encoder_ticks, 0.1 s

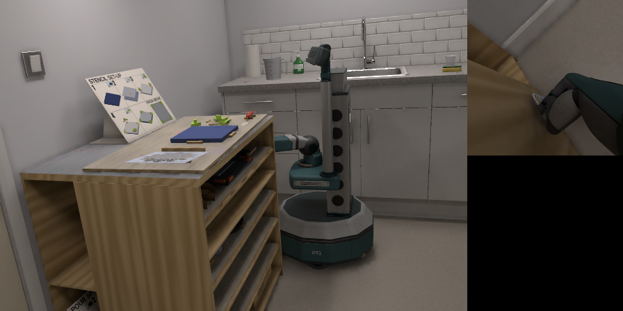R joints -32 76 107 -43 111, 498 300 138, 29 84 -47, 53 -55 -65, 0, tips 21 44 80, 17 47 124, 6 44 75. Torso joints 126. Base. Camera -269 2196 1227, 32 -91 -28, -95 -30 -9
1688,2910,3261,1564,3315,0,21,44,80,17,47,124,6,44,75,126,0,0,2048

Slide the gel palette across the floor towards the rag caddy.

1683,2913,3254,1571,3326,0,22,44,80,15,57,127,6,44,74,126,0,0,2048
